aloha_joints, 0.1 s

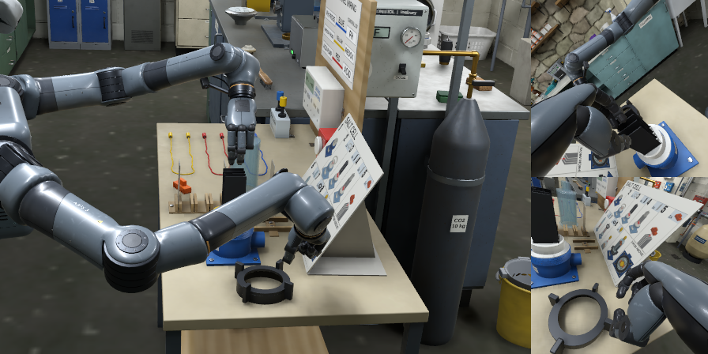R joints 45 63 -31 83 101 -69 -10, 640 -275 961, -21 30 -93, 82 57 0, 7, tips 17 30 107, 25 62 109, 6 44 75, -13 40 67. L joints 79 37 -46 75 112 -87 -49, 594 -9 1093, -2 -7 -100, 26 96 -7, 21, tips 16 -28 123, 25 -66 125, 6 -66 125, -13 -42 61. Torso joints 630. Camera 24 -1535 1744, 36 84 -39, 93 -37 6
[1.386, 0.649, -0.796, 1.316, 1.961, -1.514, -0.859, 0.22, 0.016, -0.028, 0.123, 0.025, -0.066, 0.125, 0.006, -0.066, 0.125, -0.013, -0.042, 0.061, 0.790, 1.091, -0.547, 1.441, 1.757, -1.204, -0.171, 0.07, 0.017, 0.030, 0.107, 0.025, 0.062, 0.109, 0.006, 0.044, 0.075, -0.013, 0.040, 0.067, 0.630]

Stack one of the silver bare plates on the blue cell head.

[1.384, 0.753, -0.780, 1.436, 1.955, -1.464, -0.689, 0.24, 0.017, -0.027, 0.123, 0.025, -0.067, 0.125, 0.006, -0.067, 0.125, -0.013, -0.041, 0.066, 0.789, 1.092, -0.548, 1.445, 1.755, -1.203, -0.167, 0.07, 0.017, 0.029, 0.107, 0.025, 0.063, 0.109, 0.006, 0.044, 0.075, -0.013, 0.040, 0.066, 0.631]
